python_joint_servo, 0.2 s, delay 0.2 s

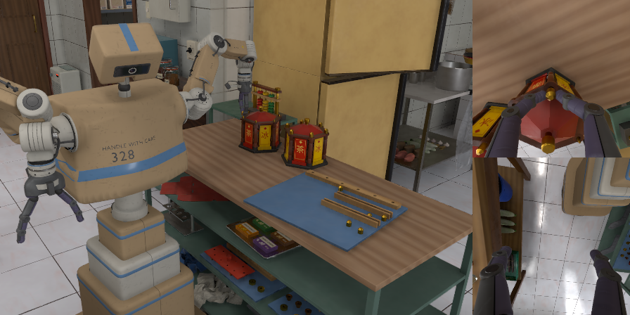R joints -5 139 19 129 -58 38 63, 289 -372 190, 0 0 -100, 0 100 0, 126, tips 0 -74 146, 0 74 147. L joints 43 143 -98 71 -61 50 2, -153 700 171, 0 0 -100, -90 44 0, 12, tips 0 14 145, 0 -14 146. Torso joints 375. Base. Camera 1324 -717 790, -68 63 -38, 68 73 1
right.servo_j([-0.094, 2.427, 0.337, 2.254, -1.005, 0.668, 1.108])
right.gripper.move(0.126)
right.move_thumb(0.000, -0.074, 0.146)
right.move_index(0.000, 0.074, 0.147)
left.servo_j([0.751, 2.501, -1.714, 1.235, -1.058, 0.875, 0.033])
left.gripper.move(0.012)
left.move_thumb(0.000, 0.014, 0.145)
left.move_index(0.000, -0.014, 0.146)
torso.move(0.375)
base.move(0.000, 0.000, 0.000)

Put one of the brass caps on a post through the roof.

left.servo_j([0.777, 2.497, -1.718, 1.250, -1.052, 0.845, 0.045])
left.gripper.move(0.000)
left.move_thumb(0.000, 0.006, 0.142)
left.move_index(0.000, -0.003, 0.142)
